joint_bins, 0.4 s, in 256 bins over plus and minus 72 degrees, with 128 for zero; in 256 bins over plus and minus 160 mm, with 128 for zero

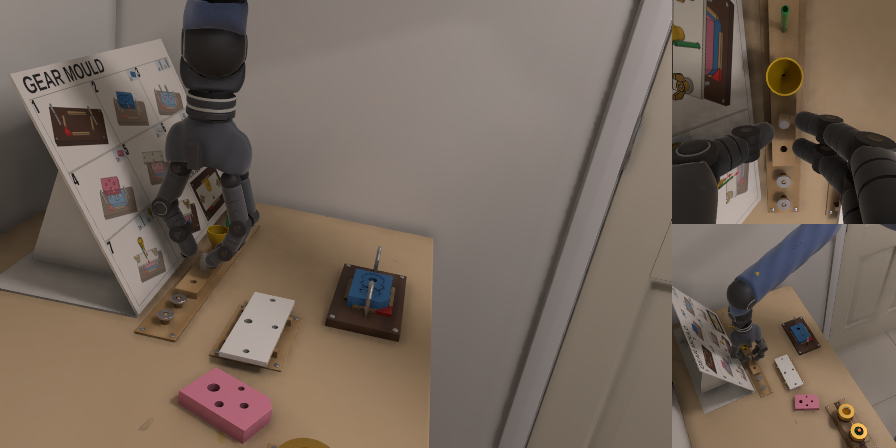R joints 98 23 -121 68 -69 17 -64, 947 -229 872, -2 -2 -100, -94 -34 3, 19, tips 0 -21 176, 15 20 178, -15 20 178. Torso joints 718. Base. Camera 438 355 1243, 44 -81 -38, -84 -52 16

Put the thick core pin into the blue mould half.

127 128 128 128 129 127 128 33 128 128 128 128 128 128 128 128 128 128 128 128 128
